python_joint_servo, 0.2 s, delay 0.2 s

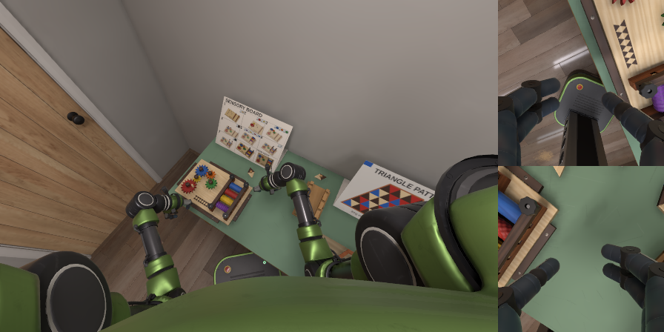R joints 0 -11 103 41 -85 82, 432 -149 162, 20 2 -98, 4 -100 -1, 45, tips 0 -32 146, 12 30 146, -12 31 147. L joints 19 -13 105 41 -89 89, 395 251 157, 6 0 -100, 32 -95 2, 44, tips 0 31 146, 12 -30 146, -12 -30 147. Torso joints 837. Base. Camera 95 -11 1025, 48 -8 -87, -16 -99 0
right.servo_j([0.008, -0.189, 1.803, 0.719, -1.483, 1.435])
right.gripper.move(0.045)
right.move_thumb(0.000, -0.032, 0.146)
right.move_index(0.012, 0.030, 0.146)
right.move_middle(-0.012, 0.031, 0.147)
left.servo_j([0.336, -0.229, 1.833, 0.718, -1.559, 1.551])
left.gripper.move(0.044)
left.move_thumb(0.000, 0.031, 0.146)
left.move_index(0.012, -0.030, 0.146)
left.move_middle(-0.012, -0.030, 0.147)
torso.move(0.837)
base.move(0.000, 0.000, 0.000)

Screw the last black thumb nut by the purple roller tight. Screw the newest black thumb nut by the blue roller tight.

right.servo_j([0.009, -0.195, 1.808, 0.716, -1.479, 1.433])
right.move_middle(-0.012, 0.031, 0.146)
left.servo_j([0.374, -0.227, 1.830, 0.708, -1.573, 1.533])
left.move_index(0.012, -0.030, 0.147)
left.move_middle(-0.012, -0.030, 0.146)
